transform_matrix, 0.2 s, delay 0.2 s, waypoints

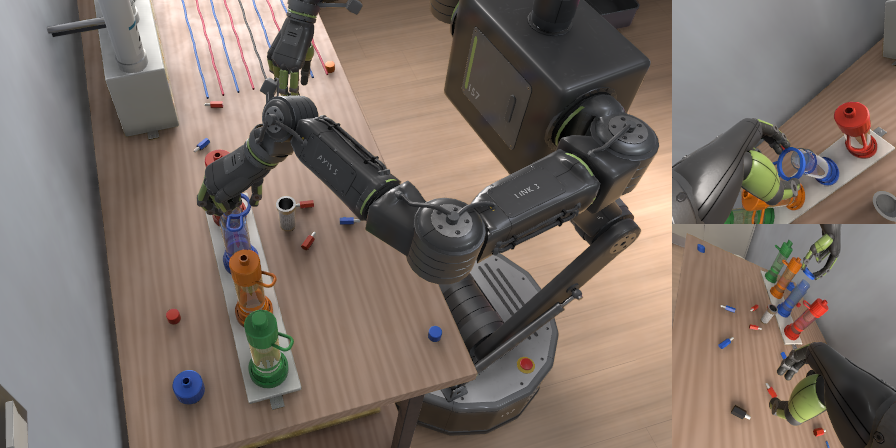R 313 -344 136, -1 1 -100, 77 64 0, 34, tips 15 22 124, 24 71 125, 6 72 125, -10 41 66, -22 39 60. L 550 -62 205, -1 0 -100, -97 25 1, 45, tips 15 -16 124, 24 -76 125, 6 -75 125, -10 -41 60, -21 -40 54. Base. Camera 700 644 1120, -25 -53 -81, -90 43 0
right matrix: -0.640 0.768 -0.008 0.313 0.768 0.640 0.010 -0.344 0.013 0.001 -1.000 0.136; gripper: 0.034; thumb: 0.015 0.022 0.124; index: 0.024 0.071 0.125; middle: 0.006 0.072 0.125; ring: -0.010 0.041 0.066; little: -0.022 0.039 0.060
left matrix: -0.251 -0.968 -0.011 0.550 -0.968 0.251 0.004 -0.062 0.000 0.012 -1.000 0.205; gripper: 0.045; thumb: 0.015 -0.016 0.124; index: 0.024 -0.076 0.125; middle: 0.006 -0.075 0.125; ring: -0.010 -0.041 0.060; little: -0.021 -0.040 0.054
base: 0.000 0.000 0.000

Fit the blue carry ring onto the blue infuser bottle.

right matrix: -0.637 0.771 -0.011 0.251 0.770 0.637 0.020 -0.412 0.022 0.004 -1.000 0.110; thumb: 0.015 0.022 0.125; index: 0.024 0.072 0.126; middle: 0.006 0.071 0.125; little: -0.022 0.039 0.059
left matrix: -0.180 -0.984 -0.003 0.559 -0.984 0.180 0.004 -0.073 -0.003 0.004 -1.000 0.189; gripper: 0.031; thumb: 0.015 -0.020 0.124; index: 0.023 -0.074 0.125; middle: 0.006 -0.072 0.125
